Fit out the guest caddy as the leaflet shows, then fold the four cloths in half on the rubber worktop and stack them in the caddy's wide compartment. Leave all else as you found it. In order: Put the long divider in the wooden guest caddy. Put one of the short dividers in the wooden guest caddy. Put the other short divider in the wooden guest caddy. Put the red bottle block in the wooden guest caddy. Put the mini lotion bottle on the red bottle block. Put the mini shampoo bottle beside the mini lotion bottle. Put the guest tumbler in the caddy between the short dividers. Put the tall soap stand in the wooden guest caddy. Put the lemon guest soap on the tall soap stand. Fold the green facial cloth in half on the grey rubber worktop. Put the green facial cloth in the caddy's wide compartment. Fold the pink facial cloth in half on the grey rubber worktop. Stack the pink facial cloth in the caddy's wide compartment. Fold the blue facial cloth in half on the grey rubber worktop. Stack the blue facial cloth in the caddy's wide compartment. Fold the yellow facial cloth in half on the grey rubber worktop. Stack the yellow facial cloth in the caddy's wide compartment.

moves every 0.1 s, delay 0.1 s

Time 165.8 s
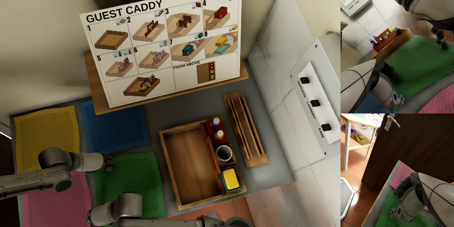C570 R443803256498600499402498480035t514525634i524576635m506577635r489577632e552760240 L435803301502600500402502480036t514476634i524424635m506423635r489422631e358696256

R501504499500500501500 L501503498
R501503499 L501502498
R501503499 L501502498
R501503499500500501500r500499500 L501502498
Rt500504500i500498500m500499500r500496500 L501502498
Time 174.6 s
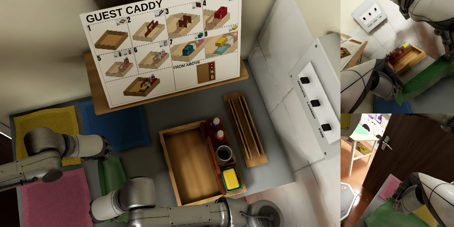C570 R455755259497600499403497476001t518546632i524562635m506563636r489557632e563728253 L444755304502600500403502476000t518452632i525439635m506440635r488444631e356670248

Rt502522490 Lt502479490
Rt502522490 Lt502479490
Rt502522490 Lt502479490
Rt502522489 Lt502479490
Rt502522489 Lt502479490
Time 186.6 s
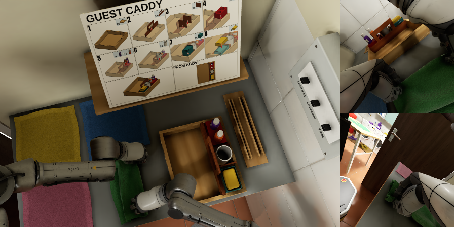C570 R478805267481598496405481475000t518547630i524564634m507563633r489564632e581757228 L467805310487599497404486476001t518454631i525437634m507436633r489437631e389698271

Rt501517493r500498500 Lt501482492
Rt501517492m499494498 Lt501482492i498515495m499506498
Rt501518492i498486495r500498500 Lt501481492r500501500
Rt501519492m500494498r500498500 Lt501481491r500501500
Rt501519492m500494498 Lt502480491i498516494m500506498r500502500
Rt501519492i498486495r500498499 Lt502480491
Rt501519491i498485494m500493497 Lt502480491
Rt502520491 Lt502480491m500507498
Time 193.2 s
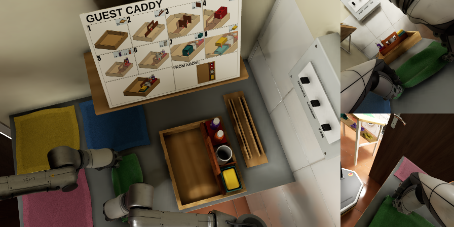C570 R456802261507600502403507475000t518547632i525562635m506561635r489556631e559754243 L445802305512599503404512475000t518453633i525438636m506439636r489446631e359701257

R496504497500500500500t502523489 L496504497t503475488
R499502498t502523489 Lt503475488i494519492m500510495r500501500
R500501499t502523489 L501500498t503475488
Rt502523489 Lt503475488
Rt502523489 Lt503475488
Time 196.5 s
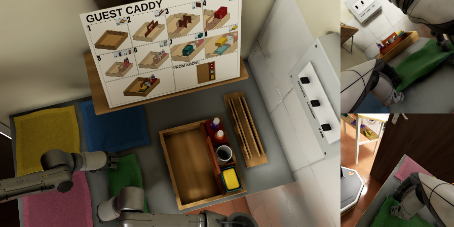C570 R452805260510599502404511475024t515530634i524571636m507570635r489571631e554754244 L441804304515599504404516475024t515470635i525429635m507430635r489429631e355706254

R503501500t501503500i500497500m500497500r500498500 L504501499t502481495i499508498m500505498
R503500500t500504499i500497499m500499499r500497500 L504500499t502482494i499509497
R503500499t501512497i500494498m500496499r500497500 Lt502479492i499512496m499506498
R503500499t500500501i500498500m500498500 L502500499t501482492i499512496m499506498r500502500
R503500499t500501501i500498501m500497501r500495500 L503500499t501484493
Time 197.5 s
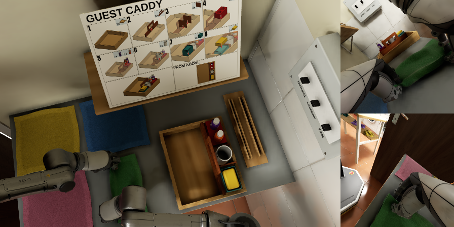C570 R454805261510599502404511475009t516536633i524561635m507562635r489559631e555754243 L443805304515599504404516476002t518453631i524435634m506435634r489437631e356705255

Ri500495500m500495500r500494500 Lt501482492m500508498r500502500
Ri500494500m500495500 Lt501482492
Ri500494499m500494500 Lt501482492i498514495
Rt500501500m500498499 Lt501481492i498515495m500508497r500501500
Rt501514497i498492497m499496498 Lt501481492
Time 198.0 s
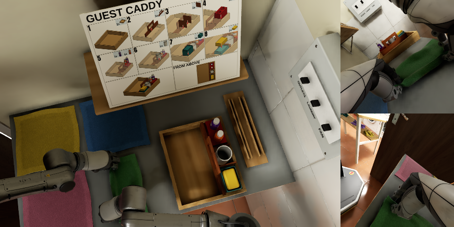C570 R453805261510599502404510475004t516534634i525554636m507554636r489552632e555754243 L443805304515599504404516476001t518453631i525436635m507435635r489439631e356705255

Rt503525492i497487495m499493496 Lt501481491r500501500
Rt503530488i496484492m499491495 Lt502480491i497515494m499509497r500501500
Rt503529488i496483492m499490495 Lt502480491
Rt503529488i495483492 Lt502480491r500501500
Rt503528489 Lt502480491i498516494m500509496
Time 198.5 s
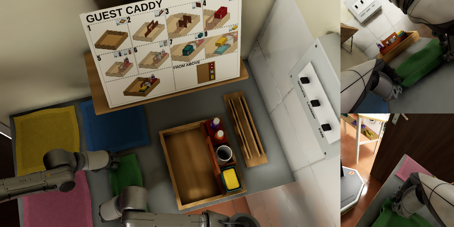C570 R454805261510599502404511475000t517538633i524553635m506554635r489551632e555754243 L443804304515599504404516476001t518453631i525436635m506436635r489440631e356705255

Rt503528488 Lt502480490
R502496499500500501500t503528488m501490495 L502496498t502480490r500501500
R503490499500500502500t503528488i496481491 L502491498499500502500t502480491
R505483500500500503500t503528488 L504483499499500503500t502480491
R507476501499500504500t503529488m498490495 L507476500499500504500t502479491e511474507
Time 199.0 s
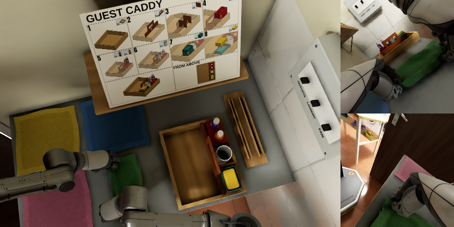C570 R454802261509600502404509475000t517539633i525554636m508553635r489551632e558753243 L443802304514599503404514475001t518453632i525436635m507436635r489441631e357701255

R508472501499500504500t503529488 L509472500499500505500t502479490m499510496e512472507
R509471501499500504500t503529488 L510470500499500504500t502479490
R510469501499500504500t503529488 L511469500499500504500t502479490i497517493r500501500
R511468502499500503500t503529488 L512467501499500503500t502479490
R513468502499500503500t503529488 L514466501499500503500t502479490e510480503
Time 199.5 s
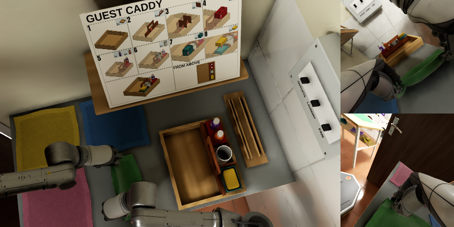C570 R458787262501600501403501475000t517539634i525554636m508553636r489551632e565746245 L448787306506600501403506475001t518453632i525436635m506436635r489442631e361688257

R516469502498500503500t503529488m498489495 L516468502499500503500t502479490
R519472504t503529488 L519471503500500503500t502479490
R520475505499500501500t503529488 L521475504500500502500t502479490
R524478506500500501500t503529487 L525478506t502479490
R529480508t503529487 L530480507t502479490
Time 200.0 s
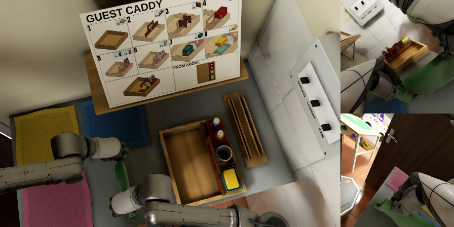C570 R468771264497600499403497475000t517539634i525554636m508553636r489551632e575738244 L457771308502600500403502475001t518453632i525436635m506436635r489442631e368679260

R534481510t503529487 L535480509t502479490e529493513
R537483511t503529487 L537483510t502479490
R537487511t503529487 L538486510t502479490
R536490511t503529487 L536490510t502479490
R534494511t503529487 L534494511t502479490
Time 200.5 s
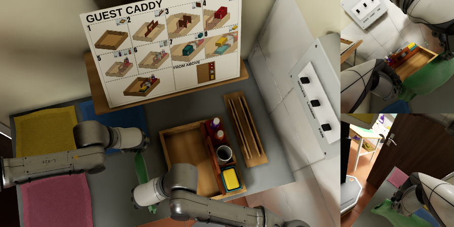C570 R485763270496600500403496475000t517539634i525554636m508553636r489551632e585731239 L474763313502600500403502475001t518453632i525436635m506436635r489442631e381677265

R533497511t503529487 L533496511t502479490e534506512
R533498511t503529487 L532498510t502479490
R533499511t503529487 L532498511501499500500t502479490
R532499511t503529487 L531499511t502479490
R531499512t503529487 L531498511t502479490
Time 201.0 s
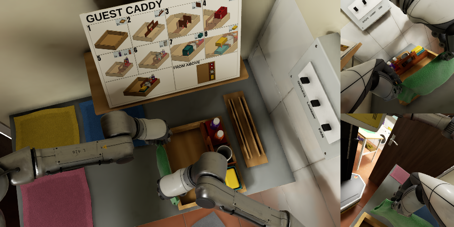C570 R506761277496600499403496475000t517539634i525554636m508553636r489551632e597727231 L495761320501600500403501475001t518453632i525436635m506436635r489442631e401681271

R530499512t503529487 L530498511t502479490
R529499511t503529487 L529499510t502479490e533512504
R528499510500499499500t503529487 L527499509t502479490e533512503
R526499509t503529487 L526499509t502479490e532514502
R525500508t503529487 L525501508t502479490
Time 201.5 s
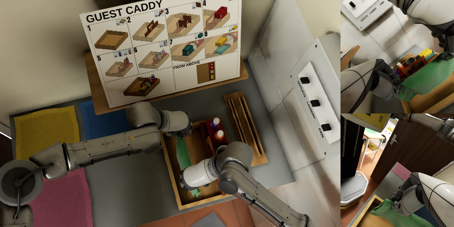C570 R521761283496600499403496474000t517539634i525554636m508553636r489551632e601726227 L510761326501600500403501475001t518453632i525436635m506436635r489442631e415685273

R524502507t503529487 L523502507501499499500t502479490
R522505506500500500500t503529487 L521504505t502479490
R520506505t503529487 L520506504t502479490
R516506503t503529487 L516507503t502479490
R511505502t503529487 L511505502t502479490
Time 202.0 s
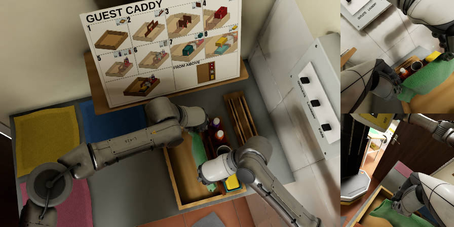C570 R535764287496600499403496474000t517539634i525554636m508553636r489551632e604725224 L523764330502600500403502474001t518453632i525436635m506436635r489442631e430693273

R505502501t503529487 L505502500t502479490
R500500499t503529487 Lt502479490
Rt503529487 Lt502479490
Rt503529487 Lt502479490
Rt503529487 Lt502479490
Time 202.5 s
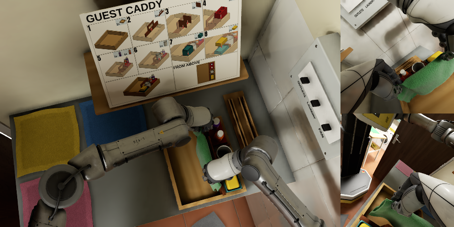C570 R538765288496600499403496474000t517539634i525554636m508553636r489551632e605725223 L527765331502600500403502474001t518453632i525436635m506436635r489442631e434695272

Rt503529487 Lt502479490
Rt503529487 Lt502479490
Rt503529487 L497498499t502479490
R498498499t503529487 Lt502479490
Rt503529487 Lt502479490
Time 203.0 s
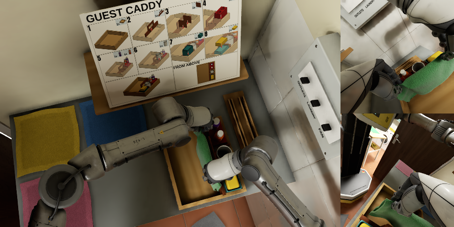C570 R538765288496600499403496474000t517539634i525554636m508553636r489551632e605725223 L527765331502600501403502474001t518453632i525436635m506436635r489442631e434695272

Rt503529487 Lt502479490
Rt503529487 Lt502479490
Rt503529487 Lt502479490
Rt503529487 Lt502479490
Rt503529487 L498498498500500500500t502479490
R498502499t503529487 L498501498t502479490
R498507500t503529487 L498506499t502479490
R498512500t503529487 L498512499t502479490
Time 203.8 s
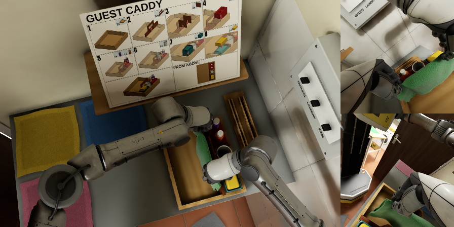C570 R538766288496600499403496474000t517539634i525554636m508553636r489551632e604726223 L526766331502600500403502474001t518453632i525436635m506436635r489442631e434696272

R497516500t503529487 L497516499t502479490e507513500
R495518499t503529487 L495518498t502479490e504513500
R494517497t503529487 L493518497t502479490e500513501
R492517496t503529487 L492517496t502479490e500511500
R490517496500500501500t503529487 L490517495500500501500t502479490e498511500
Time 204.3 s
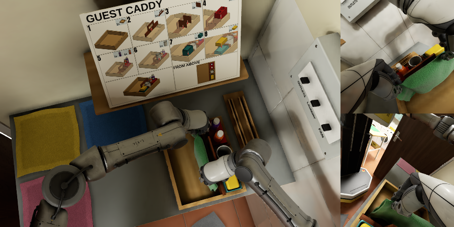C570 R536776288496600499403496474000t517539634i525554636m508553636r489551632e603730223 L525776332502600500403502474001t518453632i525436635m506436635r489442631e434700272

R488517496500500502500t503529487 L487517495500500502500t502479490
R486518495500500502500t503529487 L485517495499500502500t502479490
R484516495500500502500t503529487 L484516494499500502500t502479490
R484516495499500502500t503529487 L483517494499500502500t502479490
R483516495499500503500t503529487 L483516494500500503500t502479490
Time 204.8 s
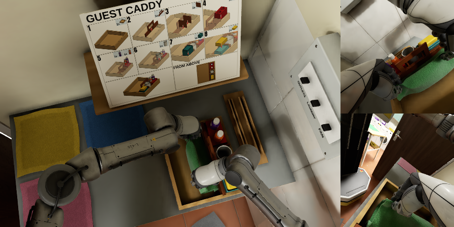C570 R528787286493600498404492474000t517539634i525554636m508553636r489551632e600739222 L517787329498600499403498474001t518453632i525436635m506437635r489442631e428705273

R483516494499500503500t503529487 L483515494499500504500t502479490
R484515494499500503500t503529487 L484514494499500504500t502479490e498506500
R484514495500500504500t503529487 L484514494499500504500t502479490e499505500
R487512496500500504500t503529487 L486512495499500503500t502479489e498505499
R489509496499500503500t503529487 L489509495499500503500t502479489
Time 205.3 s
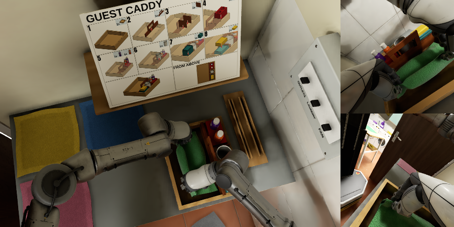C570 R520795284486599496405485474000t517539634i525554636m508553636r489551632e596746222 L508795327491600497404491474001t518453632i524436635m506437635r489442631e425706274

R492506497499500502500t503529487 L492505496t502479490
R495503498500500502500t503529487 L495503497500500502500t502478490
Rt503529487 Lt502478490
Rt503529487 Lt502478490
R499499499t503529487 Lt502478489
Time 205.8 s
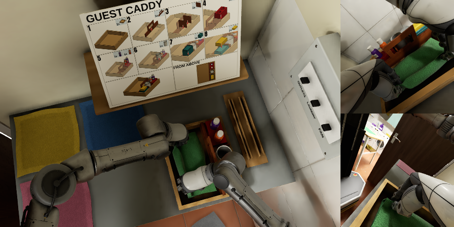C570 R517797283483598495405482474000t517539634i525554636m508553636r489551632e595748222 L506797326488599497404487475000t518453632i524436635m506437635r489442631e425706273

Rt503529487 Lt502478489
Rt503529487 Lt502478489
R497498498500500499500t503529487 L497497498500500499500t502478489
R495495498500500498500t503529487 L495495497500500498500t502478489
R493493498501500498500t503529487 L493493497501500498500t502478489
R493493497501500498500t503529487 L492493497501500498500t502478489
R495495497t503529487 L494495497t502478489
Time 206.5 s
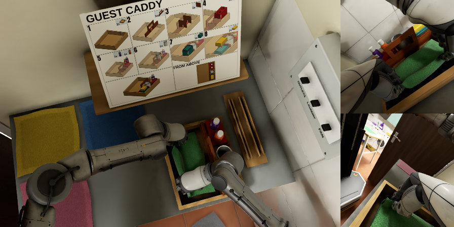C570 R516796283485599496405484474000t517539634i525554636m508553636r489551632e595747222 L505796326490599497404490475000t518453632i524436635m506437635r489442631e422704274

Rt503529487 L497497498500500499500t502478489
Rt503529487 Lt502478489
Rt503529487 Lt502478489
Rt503529487 L499499498t502478489
R499498499t503526489i496483492m498491495r500501500 L499498498t502481491i498515494r500499500
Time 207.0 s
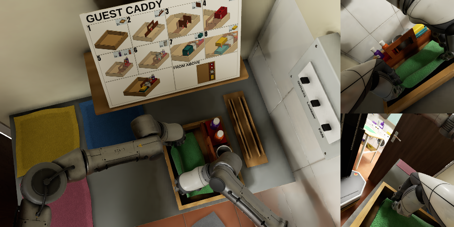C570 R515795282486599496404485474000t517539634i525554636m508553636r489551632e595747223 L504795326491600497404491475000t518453632i524436635m506437635r489442631e420704274

R499496499500500499500t501515495i499496498m499499497r500507500 L499497499t500493497i499509497m500504498r500496500
R500495499t501506499i500502499m499504499 L500495499t498507501i500501499m500499499r500493500
R500495499t500498501i501509500m499510500r500513501 L500494499t498513502i500497500m500496500r500491500
R500494499t500500501i500505500m499505500r500505500e501495503 L500493498t498512502i500498500m500497500r500495500
R499492499501500499500t499496501i500507499m499507499r500506500 L499492498501500498500t498512502i500494501m500495501r500494500
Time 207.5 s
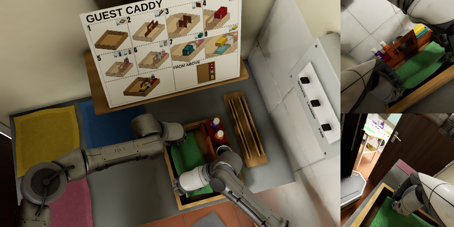C570 R515793282487599496404486474006t517539634i525561636m506562636r489563632e595745223 L504793326491600497404491475013t516464634i525434635m506434635r489434631e420703274

R498489499501500497500t500499500i500502499m500502499r500501499 L498489498501500497500t499505501i500497501r500497500
R496484499501500496500t499495500i500505500m500505500r500505500 L496484498501500496500t499504500i500495500m500496500r500495500
R493480497501500495500t500498499i500501500m501501500r500502500 L493479497501500495500t500501500i500498500r500498500e487489500
R490476496502500494500t499495500i500504501m500504501r500505500 L489475496502499494500t500503500i500496500m500496500r500496500e481485500
R490479496501500495500t499494500i500506500m500506500r500506500 L490480496502500495500e482491499
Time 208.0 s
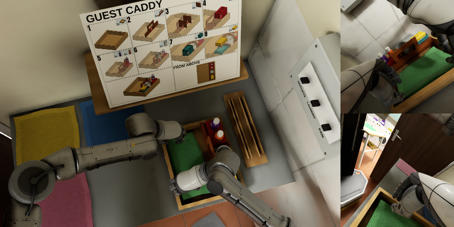C570 R513784282495600499404494474014t516535634i525566635m507566635r489566631e596739226 L502784325500600500403500474025t515470635i525429636m506429635r489429631e412695274

Rt499493500i500507500m500507500r500507500 L494490497
Rr500505500
hold
Ri500501500m500501500
hold
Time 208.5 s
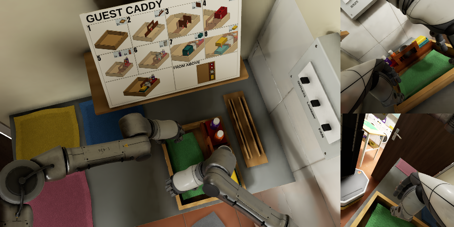C570 R512782282497600498403496474028t515529634i525573635m507573635r489574631e595738228 L501782325502600501403502475029t515472635i525427636m506427635r489426631e410694274

hold
R498498499 L498499498
hold
hold
L499499498
hold
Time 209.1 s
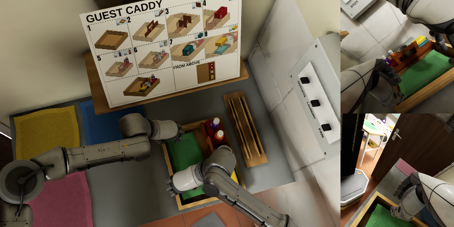C570 R512782282497600498403496474028t515529634i525573635m507573635r489574631e595738228 L501782325502600501403502474029t515472635i525427636m506427635r489426631e409694274

R497498498t500499500i500501500m500501500r500501500 L497498498
R490497495 L490498496m500499500r500499500
R481497492500500501500t500498500i500502500m500502500r500502500 L481497493499500501500
R469496488500500502500m500501500 L470495489t500502500i500498500m500498500r500498500
R461496485500501502500t500498500m500502500 L461495486500500502500t500501500i500499500m501500500r500500501
R457496484500501502500t500498500i500501500r500501500 L458496485500500502500t500503500i500498500m500498500r500498500e469488493
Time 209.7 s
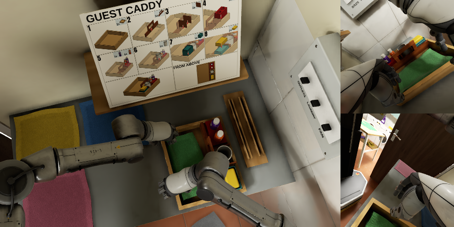C570 R502781278495600498403494474032t515527634i525575635m507575635r489575631e591740231 L491781322500600500403500474031t515473635i525426636m506425635r489425631e398690272

R458498484500500502500i500502500r500502500 L458497485499501502500t500501500i500500499m500499500r500499500e470490492
R459499484m500501500 L458499485498501503500t500502500i500498500m500498500r500498500
R459500484500500501500t500499500i500501500r500501500 L459500485499500504500i500498500
R456502483 L457502484499500504500r500499500
R453504482500500500500 L454503482498500504500e470496487
